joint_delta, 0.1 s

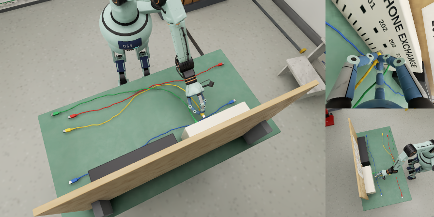R joints -28 47 105 24 -41 47, 616 281 84, 85 18 -49, 41 -81 42, 4, tips 0 -14 145, 2 1 144, -12 7 146. Torso joints 277. Base. Camera 972 -43 1018, -40 13 -91, 22 97 4

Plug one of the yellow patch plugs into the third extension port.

R500500499500500499496t500516491i491494494m517485487
